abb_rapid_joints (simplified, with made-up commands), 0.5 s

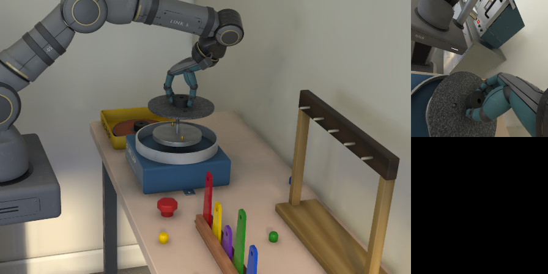R joints -4 40 -12 65 33 103 -137, 485 43 182, 0 0 -100, -63 78 0, 33, tips 12 15 104, 18 60 105, 3 60 105. Torso joints 545. Base. Camera -46 -1359 742, 36 84 -40, 93 -37 5
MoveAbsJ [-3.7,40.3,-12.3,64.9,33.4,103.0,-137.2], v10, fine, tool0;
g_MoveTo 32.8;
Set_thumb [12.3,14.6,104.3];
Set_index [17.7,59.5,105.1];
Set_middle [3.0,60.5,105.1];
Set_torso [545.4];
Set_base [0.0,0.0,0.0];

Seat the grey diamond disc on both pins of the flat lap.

MoveAbsJ [-3.4,40.8,-11.7,66.1,30.3,103.8,-142.9], v40, fine, tool0;
g_MoveTo 18.2;
Set_thumb [14.0,37.1,98.4];
Set_index [17.0,46.0,101.2];
Set_middle [3.6,52.1,102.2];
